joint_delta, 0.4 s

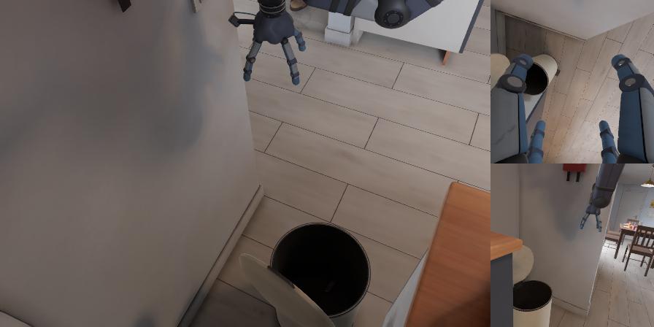R joints 74 37 78 0 -114 134, 131 -471 947, 0 -1 -100, -88 48 -1, 150, tips 0 -86 147, 86 0 147, 0 86 147, -86 0 147. Torso joints 684. Base. Camera 862 -89 1682, -47 -34 -82, -46 88 -10

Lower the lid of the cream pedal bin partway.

R433413644479531502500
